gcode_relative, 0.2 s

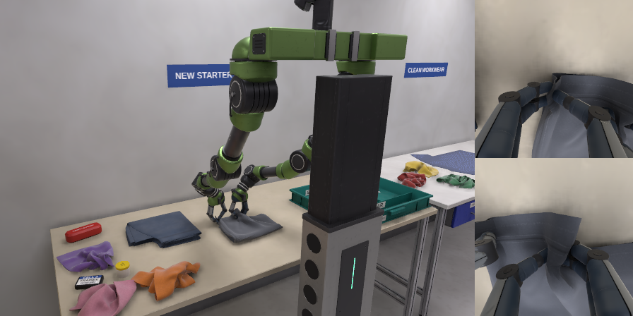R 584 -31 28, 0 9 -100, 1 -100 -9, 1, tips 0 -8 141, 12 9 144, -12 10 144. L 613 72 26, 1 -7 -100, 0 -100 7, 0, tips 0 6 140, 12 -10 144, -12 -10 144. Base. Camera -805 817 815, 82 -50 -28, -52 -86 0

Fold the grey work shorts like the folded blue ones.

T1 G91 G1 X0.0 Y0.0 Z0.0 A0.0 B0.0 C0.0 S0.0
T2 G91 G1 X-0.5 Y0.2 Z-0.3
